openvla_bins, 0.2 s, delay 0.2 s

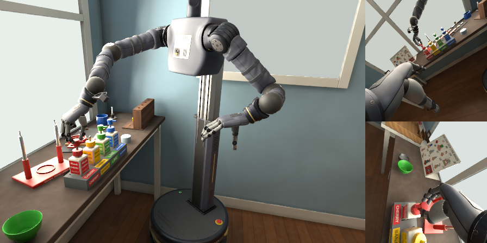R -415 68 910, -4 94 34, -70 22 -68, 18, tips 15 32 124, 24 64 125, 6 64 124, -10 43 56, -22 42 51. L 134 74 848, -30 89 35, 95 32 -2, 96, tips 15 12 123, 21 -106 124, 4 -106 125, -13 -107 122, -28 -104 102. Base. Camera 1362, 4 -94 -33

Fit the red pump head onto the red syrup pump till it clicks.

128 133 130 128 128 128 8 128 128 128 128 128 128 128 128 128 128 128 128 128 128 128 128 128 128 128 128 128 255 128 128 128 128 128 128 128 128 128 128 128 128 128 128 128 128 128 128
